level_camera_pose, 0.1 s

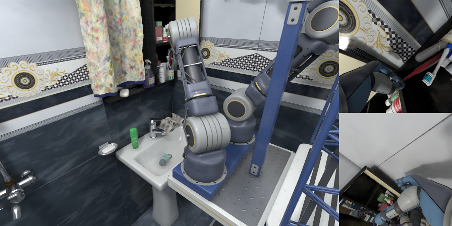R 242 -118 1013, -94 1 35, 35 25 90, 81, tips 13 -10 103, 18 89 104, 3 90 105, -11 90 102. L 18 195 1230, -62 -5 78, -78 16 -61, 0, tips 14 -32 104, 14 -46 106, 5 -37 57, -8 -35 51. Camera 1572, -1 47 88, 100 2 0
R561470503406501535535525590081t500500500i500500500m500500500r500500500 L505549558438495578422516439000t500500500i500500500m500500500r500500500

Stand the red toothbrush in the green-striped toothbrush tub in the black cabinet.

L503552561436508577425513436000t501495498i501505498
